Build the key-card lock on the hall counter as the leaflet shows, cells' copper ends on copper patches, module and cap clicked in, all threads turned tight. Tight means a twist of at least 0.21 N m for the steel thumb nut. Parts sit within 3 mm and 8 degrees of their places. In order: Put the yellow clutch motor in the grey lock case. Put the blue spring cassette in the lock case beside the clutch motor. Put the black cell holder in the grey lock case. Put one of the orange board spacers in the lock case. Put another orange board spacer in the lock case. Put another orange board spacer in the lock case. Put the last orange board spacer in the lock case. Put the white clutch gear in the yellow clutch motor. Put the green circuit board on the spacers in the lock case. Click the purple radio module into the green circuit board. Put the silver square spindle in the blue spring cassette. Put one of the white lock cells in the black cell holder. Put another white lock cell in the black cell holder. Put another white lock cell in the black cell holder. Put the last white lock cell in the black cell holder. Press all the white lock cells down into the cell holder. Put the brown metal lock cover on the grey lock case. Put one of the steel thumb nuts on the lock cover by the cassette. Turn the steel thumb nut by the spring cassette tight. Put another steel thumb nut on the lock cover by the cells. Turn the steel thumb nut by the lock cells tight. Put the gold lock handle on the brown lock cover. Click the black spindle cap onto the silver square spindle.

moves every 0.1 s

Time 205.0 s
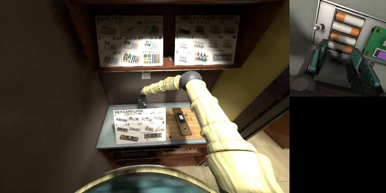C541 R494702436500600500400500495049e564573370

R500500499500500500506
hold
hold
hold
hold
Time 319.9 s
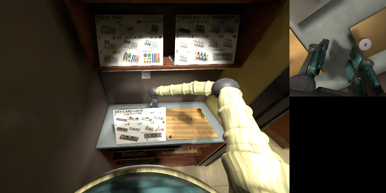C541 R522689423500600499426501568048e608578359

R513485503e515498494
R527487507500502500500e522500489
R542497510500503500500e525501487
R549502512500504500500e526501486
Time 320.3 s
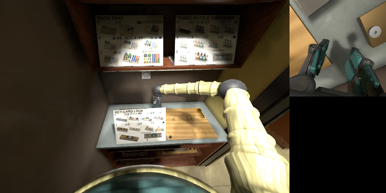C541 R534685426500600499428501570048e616578355

R550502512500504500500e526501485
R550501512500503500500e524500486
R549502512500503500500e522503485
R550502511500501500500e521502486
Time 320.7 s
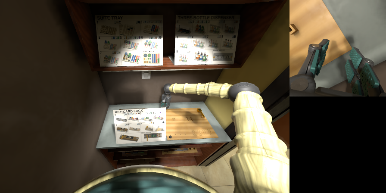C541 R556686431500600499432501573048e627579349

R551502509500499500500e522501484
R550501507501496500500e521501485
R550501504501494499500e520502485
R551501502500491499500e520502484
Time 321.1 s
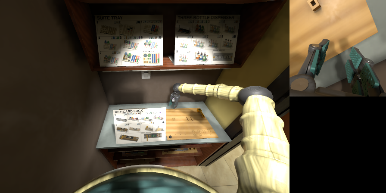C541 R578687435500600499428500570048e636579342

R552501501500488500500e521502482
R551502499500485500500e521504481
R550501497501484500500
R551501496501483500500
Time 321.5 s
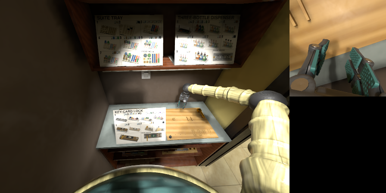C541 R601688434499600499415500553048e645580334

R551500496500482499500e517504483
R550501496500482499500
R551502496500482500500
R551501496500483500500
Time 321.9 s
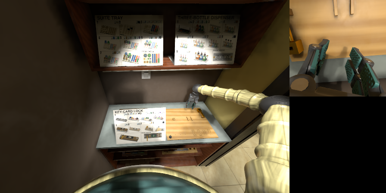C541 R624689433499600499404500528048e652582327

R550501497500483500500e511505486
R549501497501483499500e511507486
R548502496501483499500e509506489
R536507497500487500500
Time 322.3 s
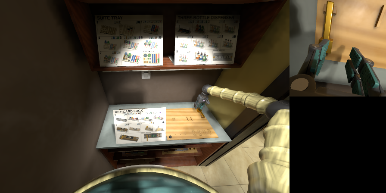C541 R646690432499600500400499502048e656584322

R520513498500493500500
R507510500500497499500
R501503500500499499500
hold
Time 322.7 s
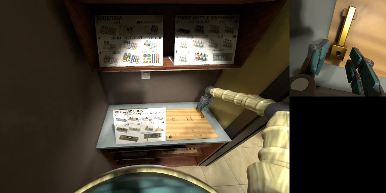C541 R651694431499600499400499496048e656586322

hold
hold
hold
R499500500
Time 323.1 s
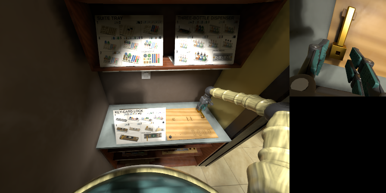C541 R651694431499600499400499496048e656586322

hold
hold
R498499499
hold
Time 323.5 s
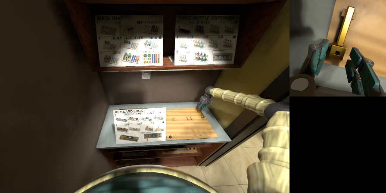C541 R651694431499600499400499496048e656586322

hold
R499505500
R499511500500499499500
R499514500
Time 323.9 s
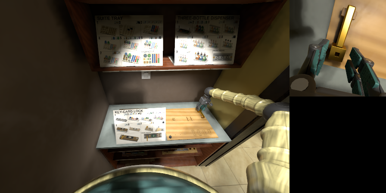C541 R651697431500600499400500495048e655587323

R499512500
hold
R499501499
hold
